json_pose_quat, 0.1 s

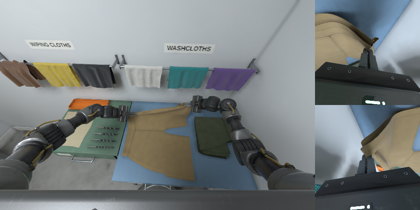R 669 -215 972, 54 51 -67, -81 13 -57, 4. L 622 182 907, 38 -64 -67, 82 -10 57, 4. Base. Head 0 50. Camera 127 0 1621, 64 0 -77, 0 -100 0
{"right": {"position": [0.669, -0.215, 0.972], "rotation": [0.407, -0.659, 0.632, -0.023], "gripper": 0.004}, "left": {"position": [0.622, 0.182, 0.907], "rotation": [0.406, 0.741, 0.533, -0.034], "gripper": 0.004}, "base": [0.000, 0.000, 0.000], "head": [0.001, 0.881]}

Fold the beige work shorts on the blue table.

{"right": {"position": [0.669, -0.217, 0.972], "rotation": [0.406, -0.660, 0.632, -0.026], "gripper": 0.000}, "left": {"position": [0.623, 0.184, 0.907], "rotation": [0.405, 0.741, 0.535, -0.031]}}
